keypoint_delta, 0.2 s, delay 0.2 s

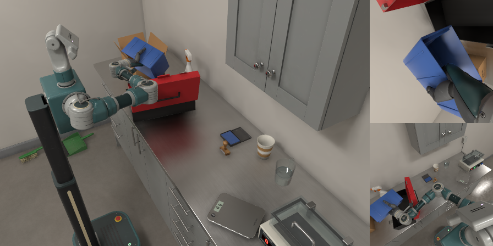R -261 862 1742, 44 -57 69, 42 81 41, 0, tips 16 43 122, 19 56 124, 5 53 125, -12 50 121, -27 53 109. Camera 2180, -2 63 78, 100 4 0

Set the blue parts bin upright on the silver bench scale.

R538443506513524512510527509t500526486i501486493m499489494r500499499l500500500
